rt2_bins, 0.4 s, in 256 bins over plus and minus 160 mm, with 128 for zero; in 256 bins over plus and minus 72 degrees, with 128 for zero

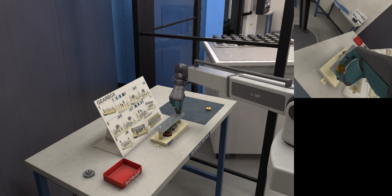R 685 -237 105, 1 0 -100, -25 97 -1, 25, tips 17 28 121, 24 67 123, 6 68 123, -8 29 64, -16 31 56. Base. Camera 22 999 778, 54 -75 -39, -82 -57 -3

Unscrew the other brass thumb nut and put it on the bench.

0 128 128 128 128 128 141 228 127 127 129 128 128 128 128 128 128 128 128 128 128 128 128 128 128 128
